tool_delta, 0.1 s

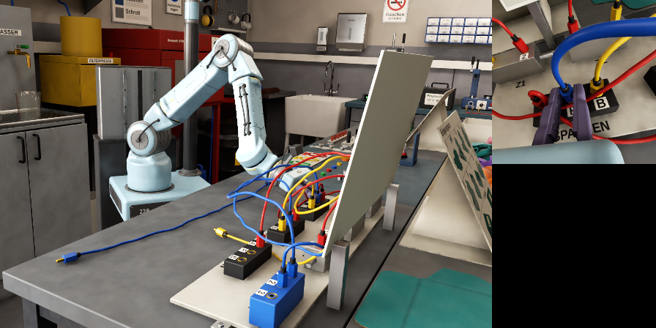R 182 337 1051, 76 37 -53, -57 1 -82, 15. Camera 393, 1 24 97, 100 -4 0

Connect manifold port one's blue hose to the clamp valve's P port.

R485499507500498499485
